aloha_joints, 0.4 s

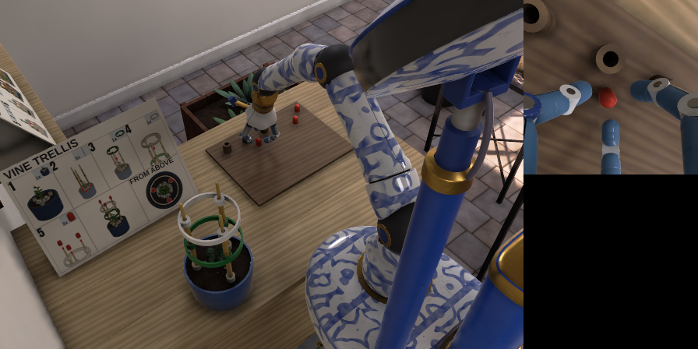R joints 14 52 10 82 -14 32 92, 669 -80 49, 27 -3 -96, -1 -100 3, 41, tips 0 -28 147, 25 14 146, -25 14 147. Torso joints 592. Base. Camera -258 543 1101, 56 -38 -74, -60 -80 -5
[0.247, 0.899, 0.178, 1.429, -0.241, 0.559, 1.611, 0.29, 0.000, -0.028, 0.147, 0.025, 0.014, 0.146, -0.025, 0.014, 0.147, 0.592, 0.000, 0.000, 0.000]

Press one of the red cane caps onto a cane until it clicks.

[0.239, 1.015, 0.187, 1.240, -0.223, 0.768, 1.579, 0.05, 0.000, -0.010, 0.143, 0.006, 0.004, 0.141, -0.004, 0.002, 0.140, 0.592, 0.000, 0.000, 0.000]
